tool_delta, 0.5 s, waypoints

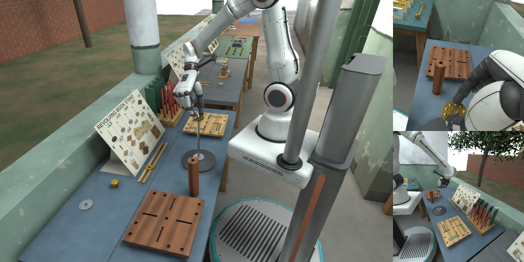R -1 534 954, 31 93 -21, -56 0 -83, 11, tips 21 44 177, 22 89 178, 10 64 88, -14 61 80, -31 59 72. Base. Camera 816, -1 55 84, 100 1 0

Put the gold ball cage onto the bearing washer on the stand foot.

R438500655500500500489t502520494i502482494m500500500r500500500l501500501
